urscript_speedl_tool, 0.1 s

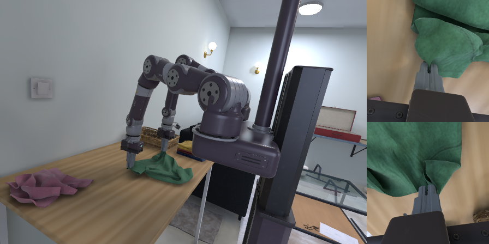R -63 376 997, -1 100 0, -81 -1 58, 2. L -204 408 809, -1 100 1, 96 1 -29, 3. Base. Camera 463, 3 19 98, 99 -14 0

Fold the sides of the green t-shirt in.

speedl(in_tool([-0.055, 0.017, 0.037, 0.01, 0.01, 0.54]), a=5) # right
rq_move(247) # right
speedl(in_tool([-0.142, -0.060, -0.044, -0.03, 0.02, -0.61]), a=5) # left
rq_move(245) # left
set_base([0.000, 0.000, 0.00])
